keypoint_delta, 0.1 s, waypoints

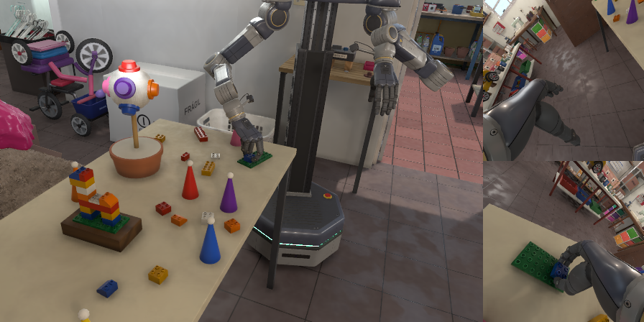R 67 644 1189, 0 100 -1, 76 -1 -65, 26, tips 16 25 124, 24 66 125, 7 66 125, -10 43 56, -22 41 51. L 481 447 1231, 0 100 0, 5 -1 100, 96, tips 15 12 123, 21 -106 124, 4 -106 125, -13 -107 122, -28 -104 102. Base. Camera 1422, 3 49 87, 100 -5 0

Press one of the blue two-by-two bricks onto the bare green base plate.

R500509498510499493489500512t501520494i499490497m499491496r500500500l500500500 L500500500499501499499501499 B500499500
